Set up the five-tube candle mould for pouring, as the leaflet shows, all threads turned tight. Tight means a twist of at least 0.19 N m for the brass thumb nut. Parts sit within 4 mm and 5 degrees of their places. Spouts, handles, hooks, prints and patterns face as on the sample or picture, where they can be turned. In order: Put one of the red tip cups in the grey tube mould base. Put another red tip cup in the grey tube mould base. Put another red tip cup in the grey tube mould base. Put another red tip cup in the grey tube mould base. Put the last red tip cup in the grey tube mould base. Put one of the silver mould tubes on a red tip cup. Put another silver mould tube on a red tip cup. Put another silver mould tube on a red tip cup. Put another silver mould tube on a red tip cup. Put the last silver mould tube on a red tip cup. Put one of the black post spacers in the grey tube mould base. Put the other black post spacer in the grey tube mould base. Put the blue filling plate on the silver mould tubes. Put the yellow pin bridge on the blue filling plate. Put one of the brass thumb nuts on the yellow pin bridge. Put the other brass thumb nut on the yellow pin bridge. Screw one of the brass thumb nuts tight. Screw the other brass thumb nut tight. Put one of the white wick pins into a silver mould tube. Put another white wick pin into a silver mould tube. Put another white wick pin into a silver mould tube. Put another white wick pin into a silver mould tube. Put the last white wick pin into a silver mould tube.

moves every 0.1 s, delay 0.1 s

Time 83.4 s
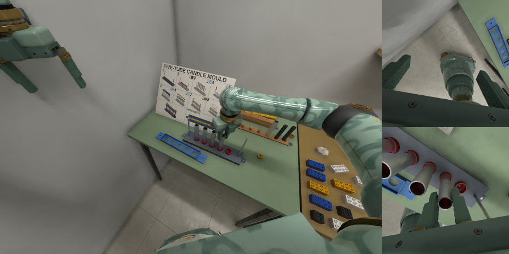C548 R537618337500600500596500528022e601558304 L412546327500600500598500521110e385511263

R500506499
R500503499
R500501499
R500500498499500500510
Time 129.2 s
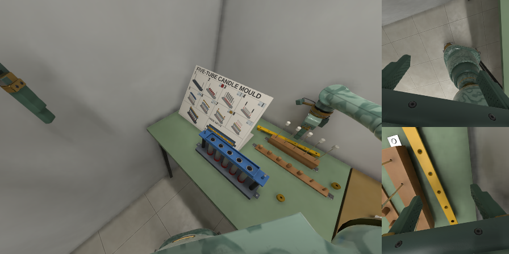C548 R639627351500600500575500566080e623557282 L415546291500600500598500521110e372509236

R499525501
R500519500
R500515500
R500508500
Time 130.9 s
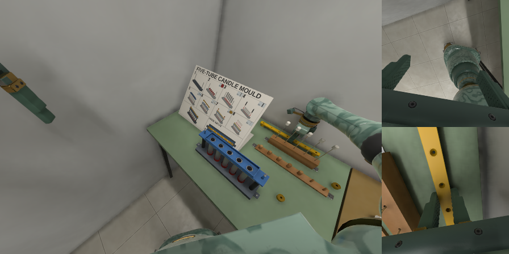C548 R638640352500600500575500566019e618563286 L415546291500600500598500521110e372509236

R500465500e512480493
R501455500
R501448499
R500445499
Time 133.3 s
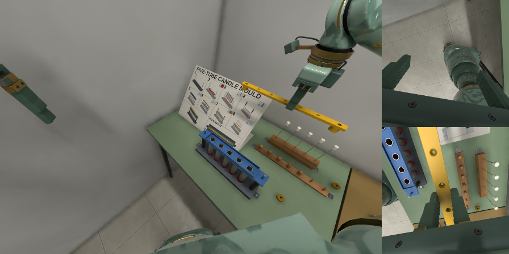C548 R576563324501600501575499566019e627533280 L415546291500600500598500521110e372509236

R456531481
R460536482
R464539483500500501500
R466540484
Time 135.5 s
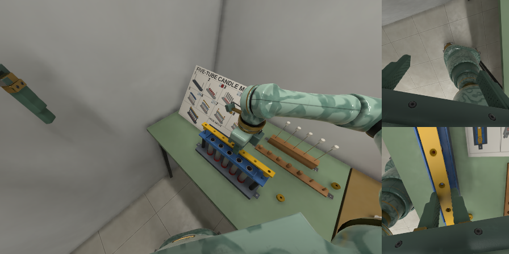C548 R544601310501600500575499566019e614549296 L415546291500600500598500521110e372509236

R500510499
hold
R500501500
hold
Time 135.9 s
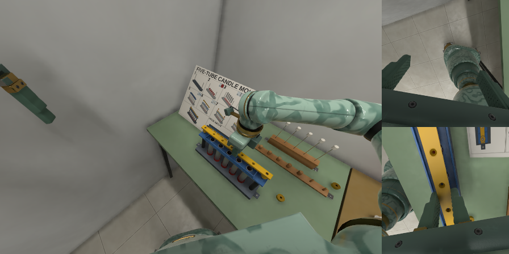C548 R544605310501600500575499566019e614551295 L415546291500600500598500521110e372509236

hold
R500504500
R500509500
R501511499
R501509499
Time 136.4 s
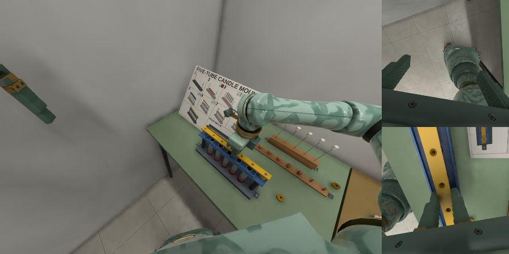C548 R544608310501600500575499566019e614553295 L415546291500600500598500521110e372509236

R500505500
hold
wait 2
R500500500
hold
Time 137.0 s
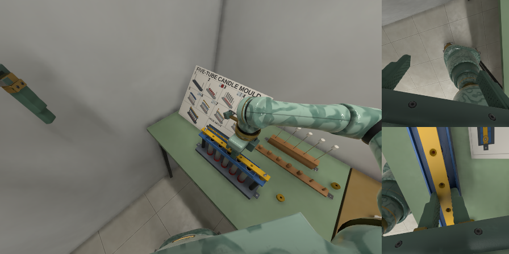C548 R544609310500600500575500566019e614554295 L415546291500600500598500521110e372509236

hold
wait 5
R500500500500500500510
R500500500500500500508
hold
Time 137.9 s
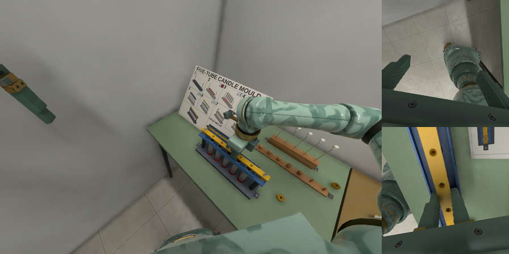C548 R543609310500600500575500566021e614554295 L415546291500600500598500521110e372509236

hold
R500498499
R500492499
R500484500
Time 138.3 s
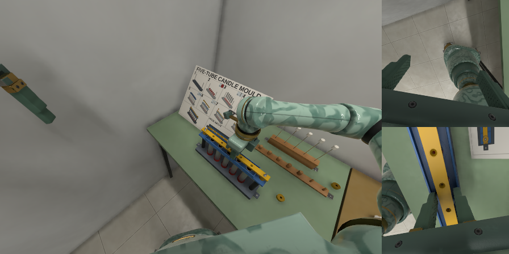C548 R543609310500600500575500566027e614554295 L415546291500600500598500521110e372509236

R500477500
R500475499
R501479500
R500486500499500500500
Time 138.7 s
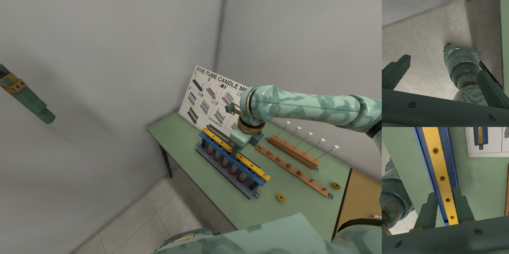C548 R543599310500600500575499566027e614548296 L415546291500600500598500521110e372509236

hold
R500498499
hold
hold
R500500500 B500500498
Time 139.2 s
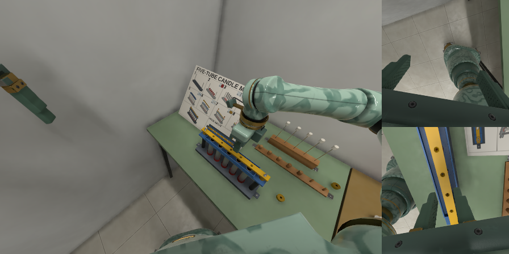C548 R544596310500600500575500566027e614547296 L415546291500600500598500521110e372509236

B499502489
B498504474
B497506457
B497508444
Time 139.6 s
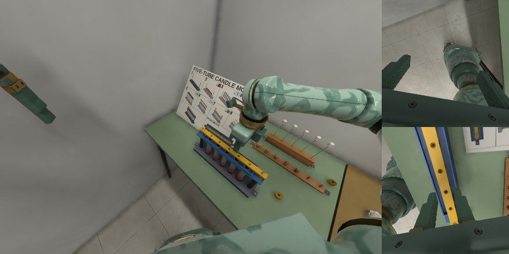C548 R544597310501600499575500566027e614547296 L415546291500600500598500521110e372509236

B496510436
B496510434
B496510437
B496508447
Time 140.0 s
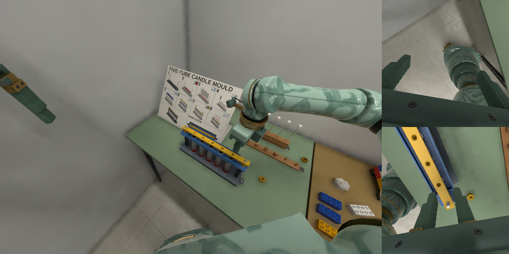C548 R544596310500600500575500566027e615547293 L415546291500600500598500521110e372509239

B497506460
B498503477
hold
hold
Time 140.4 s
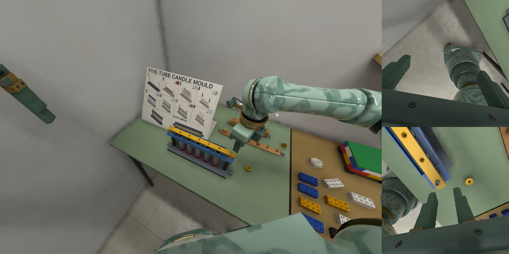C548 R543597310500600500575500566027e614547296 L415546291500600500598500521110e372509236

hold
hold
hold
R508503503500501500514
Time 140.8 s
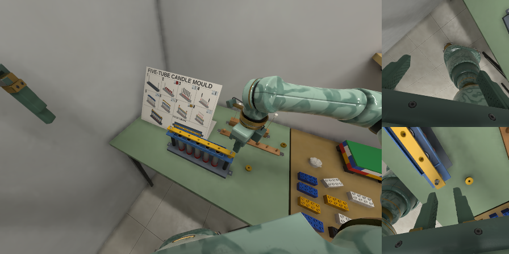C548 R543597310500600499575500566027e614547296 L415546291500600500598500521110e372509236

R517507507500503500500
R528511511500505500500
R538515515500506500500
R544519518500506500500
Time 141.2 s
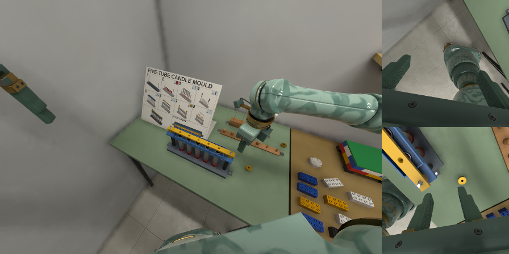C548 R552600314500600499578500562041e618547291 L415546291500600500598500521110e372509236

R546520519500507500500
R546520519500507500500
R547520519500507500500
R547520518501507500500
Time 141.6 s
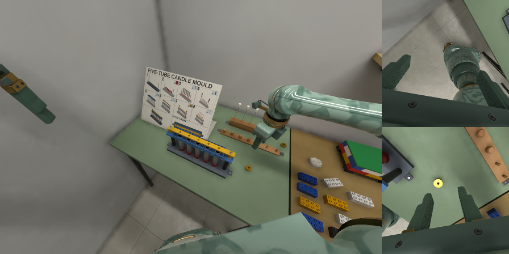C548 R572609322500600499584501554041e627547279 L415546291500600500598500521110e372509236

R546519518501507500500
R545519519500507499500
R546520520500507499500
R545520519501508500500
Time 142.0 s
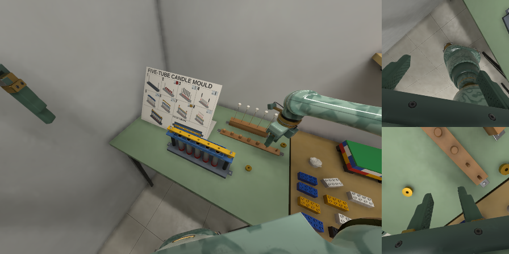C548 R592618331500600499589500545041e630547273 L415546291500600500598500521110e372509236

R545520519501508500500
R544521519500507500500
R542520518500507500500
R536518516501506500500
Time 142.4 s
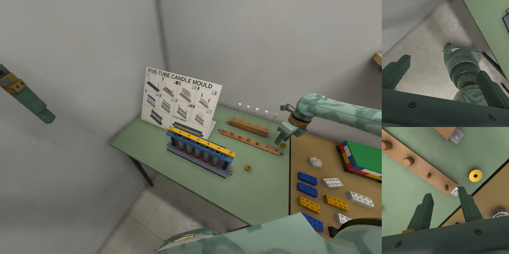C548 R611627339500600499594501535041e630549273 L415546291500600500598500521110e372509236

R529515513501504500500
R520511509501503499500
R512507506501502499500
R505503503
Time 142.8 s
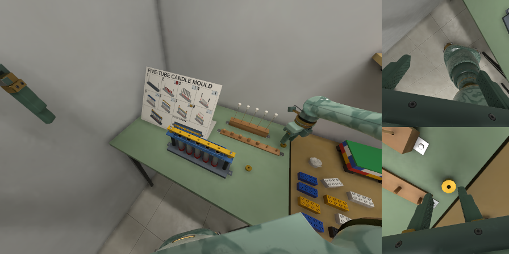C548 R623633344500600500596500530041e628552276 L415546291500600500598500521110e372509236

R501501501500501500500
hold
hold
R500505500
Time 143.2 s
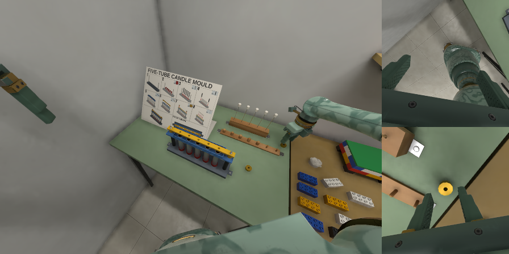C548 R624633344500600500596500529041e627553277 L415546291500600500598500521110e372509236

R500511499
R500517498
R500519499
R500515499
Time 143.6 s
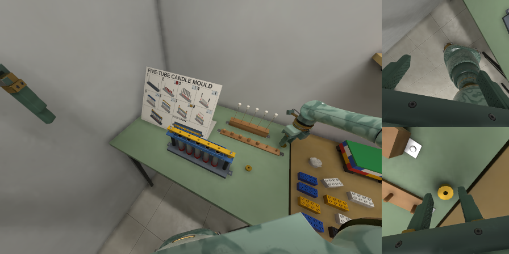C548 R624639344500600500596500528041e626555278 L415546291500600500598500521110e372509236

R500510499
R500505500
hold
hold
